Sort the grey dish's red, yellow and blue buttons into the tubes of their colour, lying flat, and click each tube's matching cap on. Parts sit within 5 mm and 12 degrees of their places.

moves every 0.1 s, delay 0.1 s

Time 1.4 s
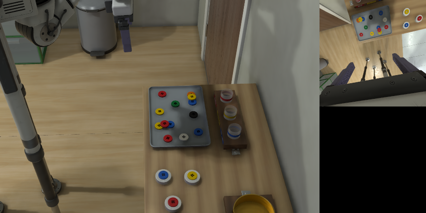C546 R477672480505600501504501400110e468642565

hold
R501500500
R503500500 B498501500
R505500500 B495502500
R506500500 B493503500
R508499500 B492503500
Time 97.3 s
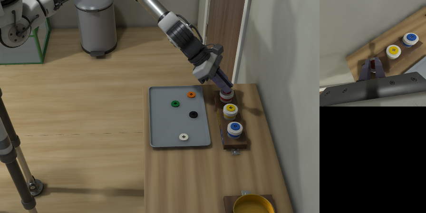C546 R554729489567569473463500407013e453668568

R500507500
R500511500e502502498
R500514501
R500516501
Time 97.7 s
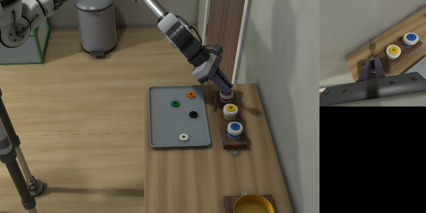C546 R554730489568568473463500407013e453669568

R500517501
R500518501
hold
R500516502
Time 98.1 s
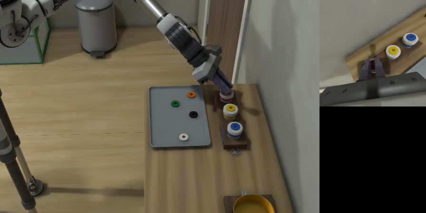C546 R554730489569567472462500407013e453669569

R500510502
R500505501
R500503501
hold
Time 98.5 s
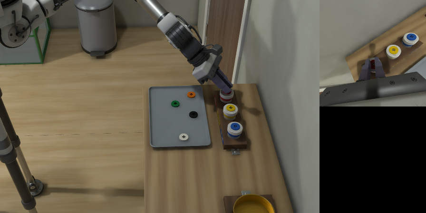C546 R554730489568569473463500407013e453669569

hold
hold
R500493500501500501540
R499481500501500502540
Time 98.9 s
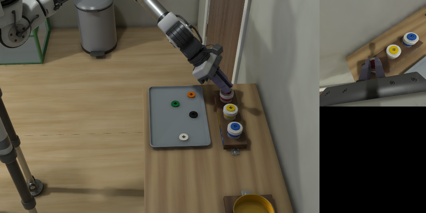C546 R554730490567569473463500407013e453668568

R494464502501500504540
R486454506502499505540
R477453509503499506540e483474508
R472458511502500506528e481484513
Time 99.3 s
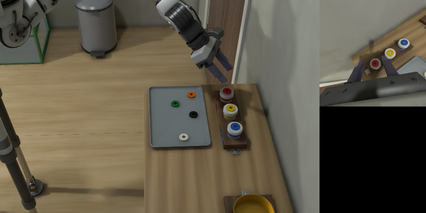C546 R551716491564573475463500407052e450658568

R475467511502500505500e483493514
R480475509502500504500e489503512
R486484506e494505508
R492491503
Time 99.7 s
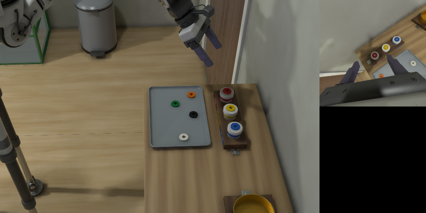C546 R540701495558578477463500407080e443655573

R497496502500500501500
R499499501
hold
hold
